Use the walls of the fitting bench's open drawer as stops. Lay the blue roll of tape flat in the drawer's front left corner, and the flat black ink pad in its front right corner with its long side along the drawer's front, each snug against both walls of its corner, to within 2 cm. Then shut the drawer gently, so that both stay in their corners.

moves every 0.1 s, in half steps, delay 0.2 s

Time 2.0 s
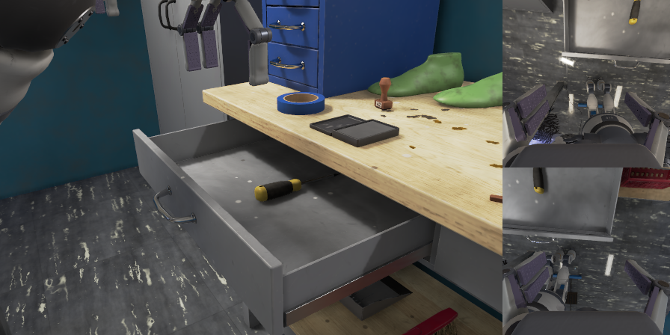C525 R491526374500600500556500417120e463499319 L427512458500600500556500417120e369487469

hold
R503500505
R512502523501504494500
R531504556502510489500
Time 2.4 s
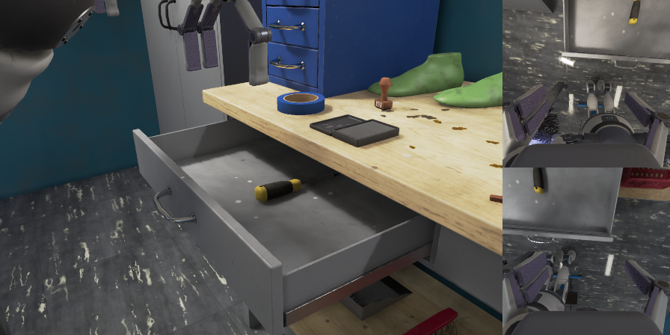C525 R491526374500600500556500417120e463499320 L427512458500600500556500417120e369487469

R552508595506516480500e511492576
R567514633509518473500e512498607
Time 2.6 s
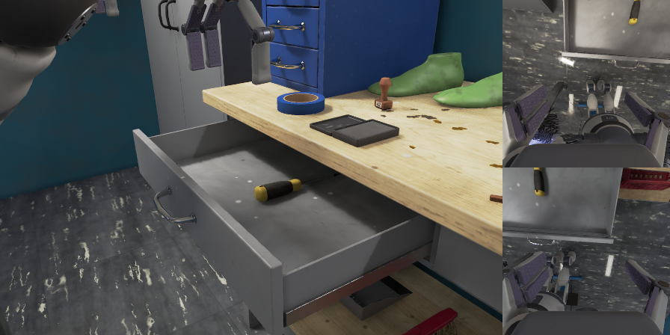C525 R493527378503600501554499416120e463498323 L427512458500600500556500417120e369487469

R572526663513518468500e509508628
R570536688517516463500e503520644
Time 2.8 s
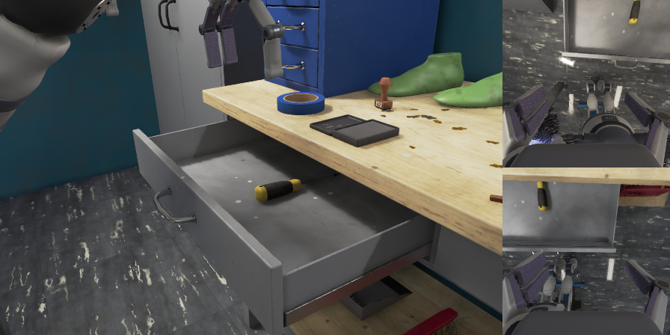C525 R499528390511599502548497413120e465497333 L427512458500600500556500417120e369487469

R559546700521514463500e493534647
R541554700522510464500e483546642
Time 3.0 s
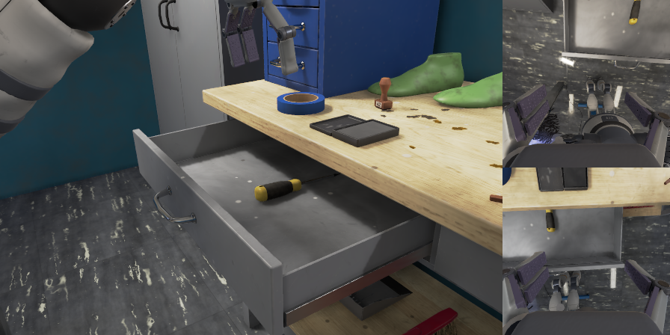C525 R506531407521598505543495410120e465499348 L427512458500600500556500417120e369487469

R523560686524506468500e479552626
R508554659523502473500e474550600
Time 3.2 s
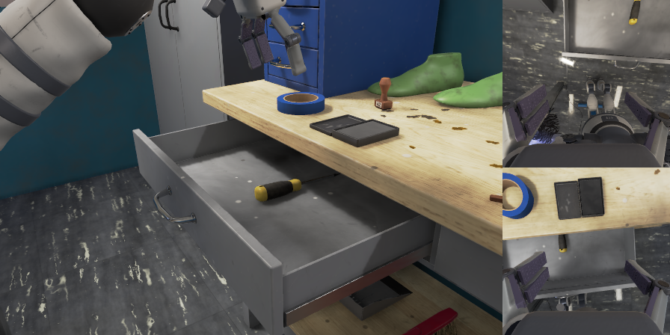C525 R511537426532594510538497408120e463503363 L427512458500600500556500417120e369487469

R498546625519500478500e475544576
R493532585515498486500e483530547
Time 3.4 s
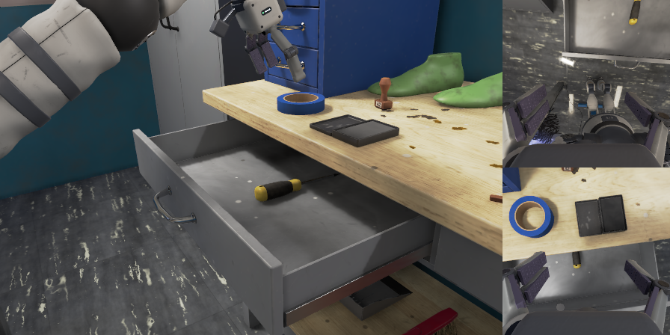C525 R512542442540590516537500407120e460509375 L427512458500600500556500417120e369487469

R494516547509498492500e493516522
R499504517
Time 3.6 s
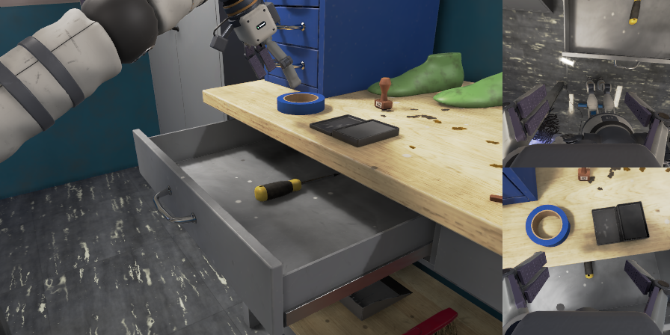C525 R511546451545587519537502407120e458512381 L427512458500600500556500417120e369487469

hold
R501500502
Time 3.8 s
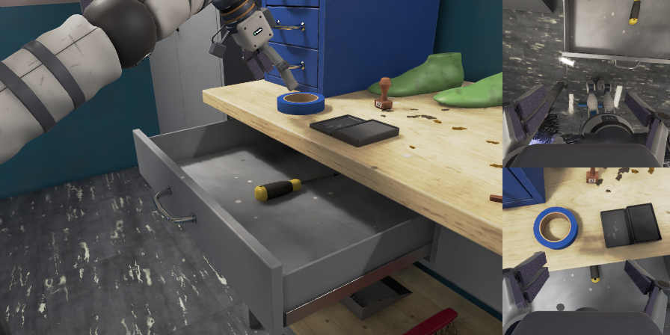C525 R511546454546586521537503407120e458513382 L427512458500600500556500417120e369487469

hold
R501502502502500499500
R514510510505504492500
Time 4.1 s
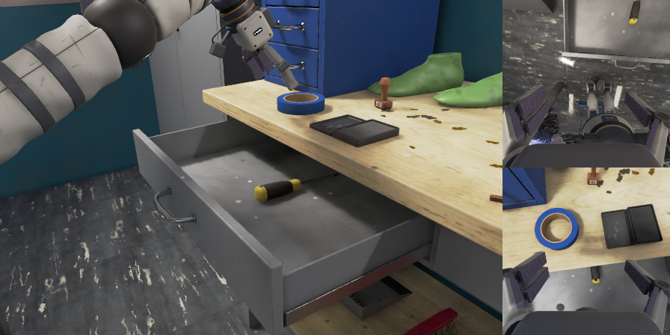C525 R511546454546586521538503407120e458513382 L427512458500600500556500417120e369487469

R540526529509508477500
R565546553515508461500
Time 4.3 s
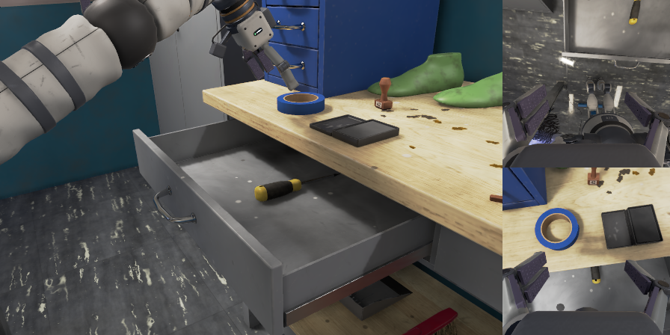C525 R511546454546586522538503407120e458513381 L427512458500600500556500417120e369487469

R567554571520502454500
R550546570520494458500e504550524
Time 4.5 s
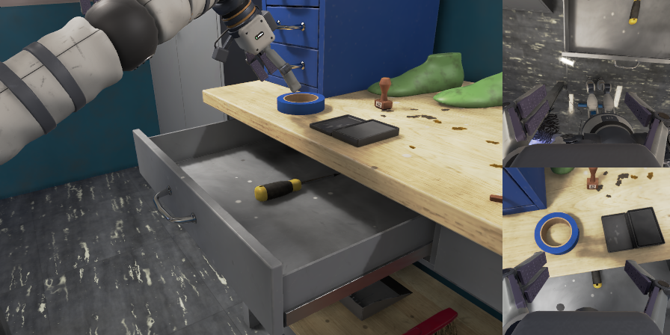C525 R516550457554581523535503406120e457517384 L427512458500600500556500417120e369487469

R523526547513492472500
R507510522
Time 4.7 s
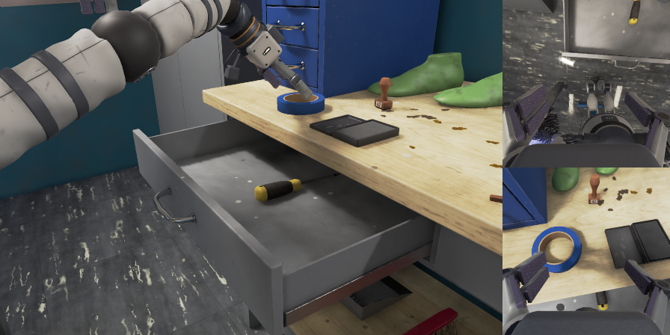C525 R522555464566570527535504406120e457522387 L427512458500600500556500417120e369487469

hold
hold
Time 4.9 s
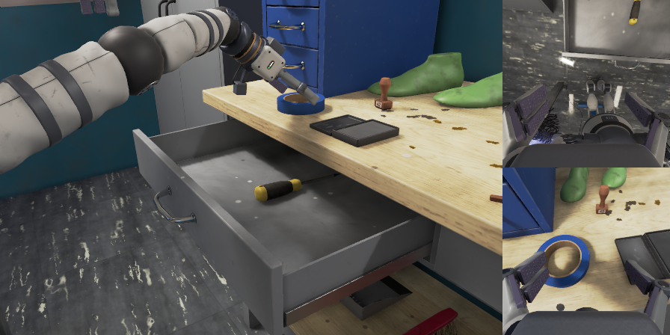C525 R524557467570565531537505407120e457523387 L427512458500600500556500417120e369487469

hold
R502504503502500499460
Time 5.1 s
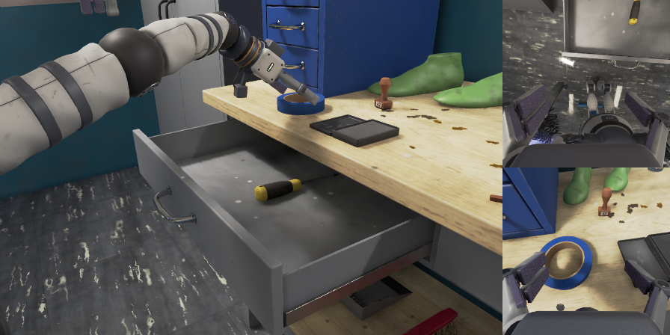C525 R524557468571563532538505407120e458524387 L427512458500600500556500417120e369487469

R502506503502500499460
R503510505500500500460
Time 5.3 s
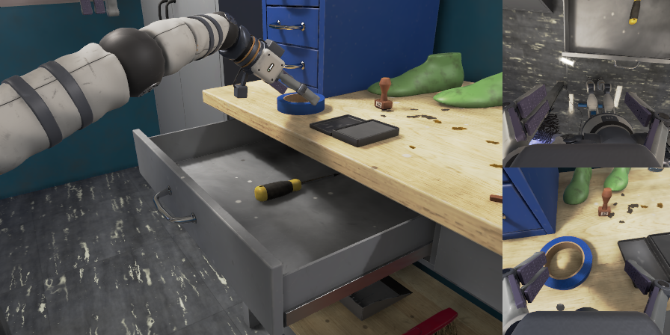C525 R524557468571563532538505408120e458524387 L427512458500600500556500417120e369487469

R505508504
R505508504500500500460
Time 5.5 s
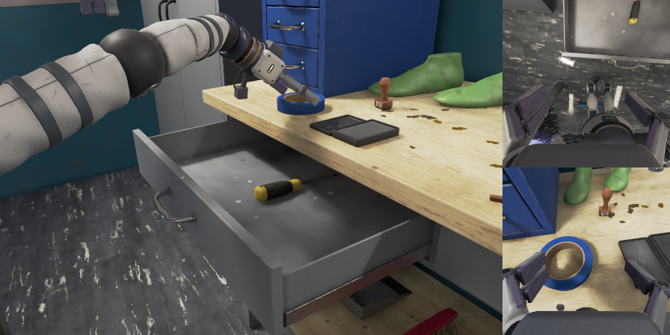C525 R524558469571563532538505408117e457524388 L427512458500600500556500417120e369487469

R504508502500500500460
R501508502500500500466
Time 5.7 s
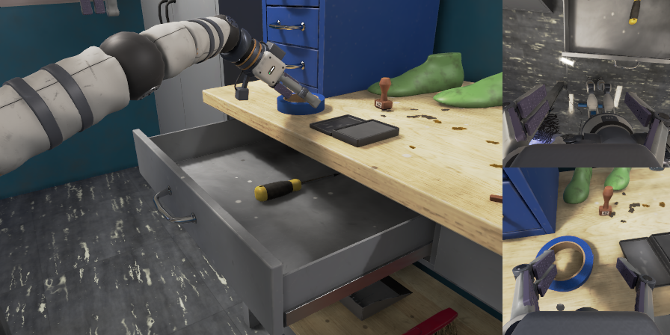C525 R525559469571563532538505408080e457526389 L427512458500600500556500417120e369487469

R499506498499500503500
R492504488496500512500
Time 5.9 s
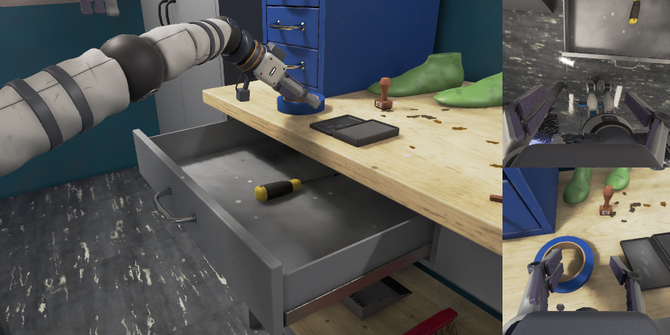C525 R525559469571563532538505408080e457526389 L427512458500600500556500417120e369487469

R483504478491498523500
R474506467488498529500
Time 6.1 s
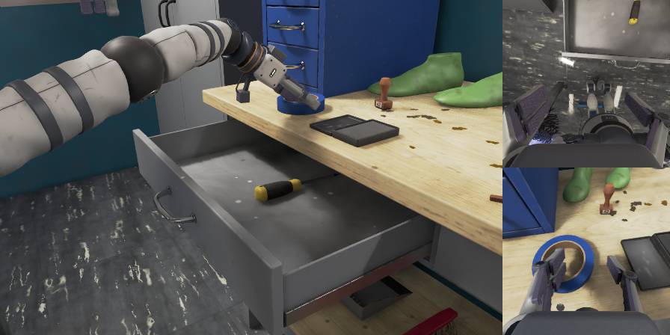C525 R525560469570564532538505408050e457526389 L427512458500600500556500417120e369487469

R468506461486498533500
R463506457485498536500
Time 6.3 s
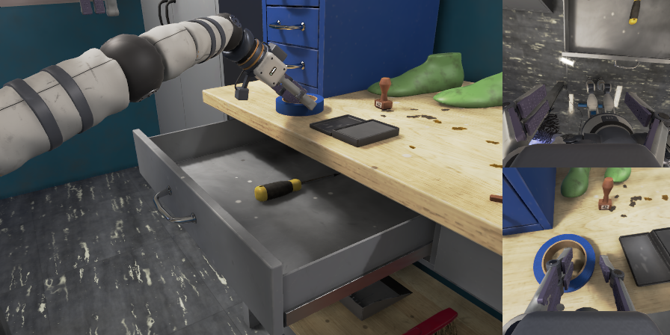C525 R523560467564571530538505408046e457525388 L427512458500600500556500417120e369487469

R460506457487498535500
R464506459488498529500
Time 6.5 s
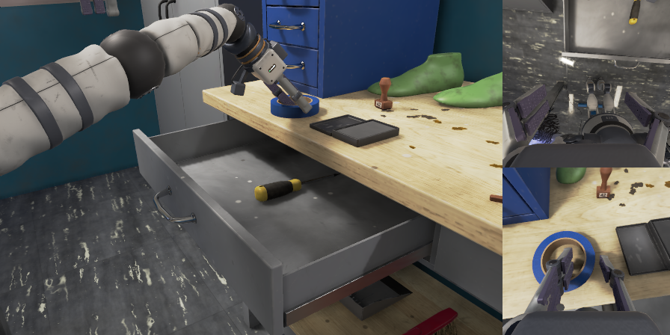C525 R520561464558577528538505407046e458524387 L427512458500600500556500417120e369487469

R471504466491498523500
R481502479493498514500
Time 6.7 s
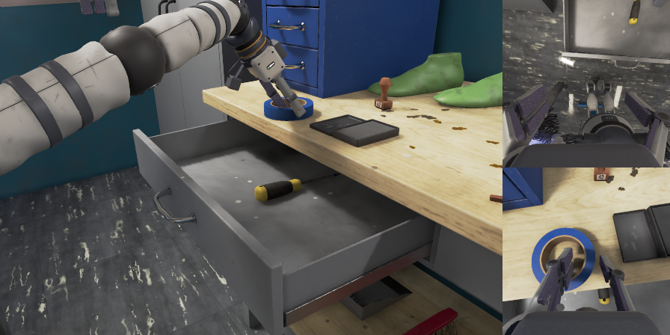C525 R516561459546585524538506408046e459522384 L427512458500600500556500417120e369487469

hold
hold
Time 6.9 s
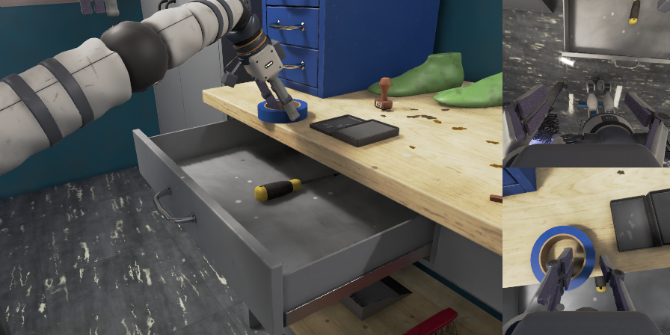C525 R513562456540589522538506408046e460521383 L427512458500600500556500417120e369487469

R500502500500502500467
hold
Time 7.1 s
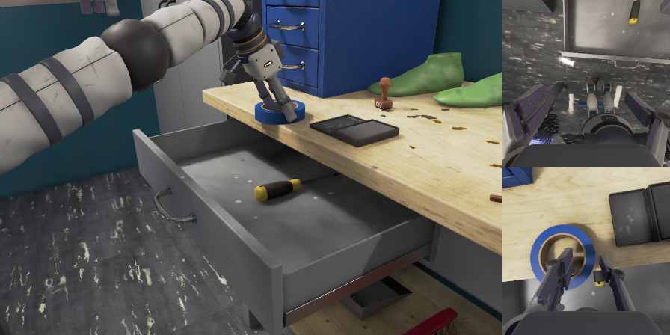C525 R513562455538590521538505408046e460521383 L427512458500600500556500417120e369487469

hold
hold
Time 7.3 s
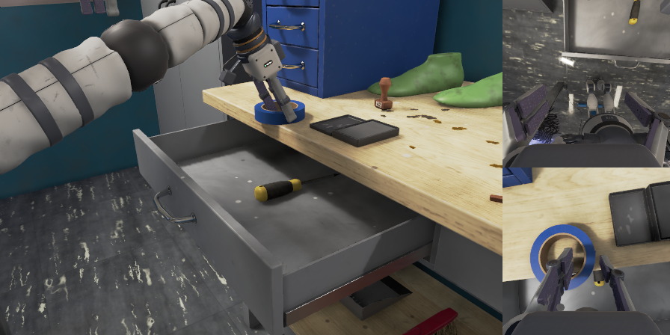C525 R513562455538590521538506408046e460521383 L427512458500600500556500417120e369487469

hold
hold
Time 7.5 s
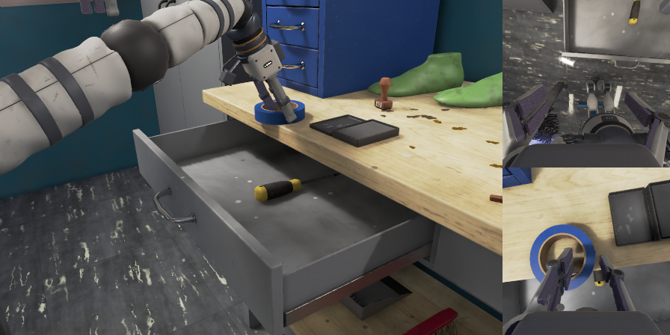C525 R513562455539590521538506408046e460521383 L427512458500600500556500417120e369487469

R500500500
hold
